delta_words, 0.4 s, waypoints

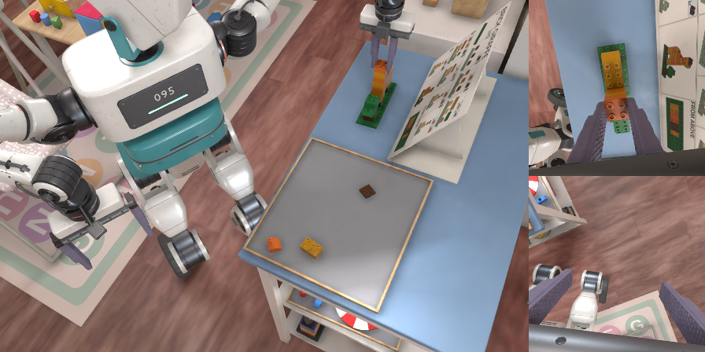R -405 839 415, 0 100 0, -86 0 -50, 128. L 224 908 964, 0 100 0, 89 0 -45, 30. Camera 1829, -9 82 56, 99 11 0

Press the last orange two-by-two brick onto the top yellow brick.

R right 1 L tipaway 0 open 17
